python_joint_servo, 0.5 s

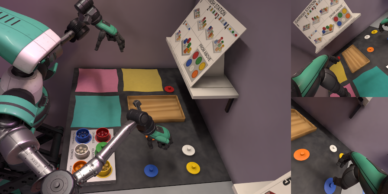R joints 89 52 -65 102 -121 77 -138, 617 -193 906, 0 0 -100, 100 9 0, 37, tips 15 21 124, 24 73 126, 6 73 126, -10 40 66, -22 39 60. L joints 114 57 -46 121 87 -115 59, 418 203 1138, 0 0 -100, -100 -1 0, 96, tips 15 12 123, 23 -106 124, 6 -106 125, -10 -40 66, -21 -39 60. Torso joints 157. Base. Camera 415 -814 1694, 15 76 -64, 99 -12 10
right.servo_j([1.545, 0.901, -1.135, 1.779, -2.114, 1.336, -2.409])
right.gripper.move(0.037)
right.move_thumb(0.015, 0.021, 0.124)
right.move_index(0.024, 0.073, 0.126)
right.move_middle(0.006, 0.073, 0.126)
right.move_ring(-0.010, 0.040, 0.066)
right.move_little(-0.022, 0.039, 0.060)
left.servo_j([1.981, 0.991, -0.806, 2.120, 1.524, -2.013, 1.022])
left.gripper.move(0.096)
left.move_thumb(0.015, 0.012, 0.123)
left.move_index(0.023, -0.106, 0.124)
left.move_middle(0.006, -0.106, 0.125)
left.move_ring(-0.010, -0.040, 0.066)
left.move_little(-0.021, -0.039, 0.060)
torso.move(0.157)
base.move(0.000, 0.000, 0.000)

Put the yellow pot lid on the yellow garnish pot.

right.servo_j([1.545, 0.909, -1.133, 1.790, -2.112, 1.337, -2.406])
right.move_thumb(0.015, 0.021, 0.125)
right.move_index(0.024, 0.072, 0.126)
right.move_middle(0.006, 0.072, 0.126)
right.move_ring(-0.010, 0.040, 0.065)
right.move_little(-0.021, 0.039, 0.059)
left.servo_j([1.986, 0.989, -0.804, 2.124, 1.528, -2.018, 1.029])
left.move_ring(-0.010, -0.041, 0.066)
base.move(0.042, 0.005, 0.001)
